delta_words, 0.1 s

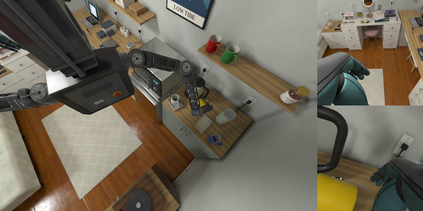R 397 1016 409, 17 96 24, 92 -24 32, 96, tips 15 -9 124, 21 104 125, 4 103 126, -13 104 122. L -784 434 557, 37 90 25, 86 -22 -46, 96, tips 15 12 123, 21 -106 124, 4 -106 125, -13 -107 122. Base. Camera 2000, -3 92 40, 100 3 0

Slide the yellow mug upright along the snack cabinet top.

R left 1 up 3 away 18 tipaway 1 ccw 9 tipright 2t500500500i500500500m500500500r500500500 L right 0 B500500500
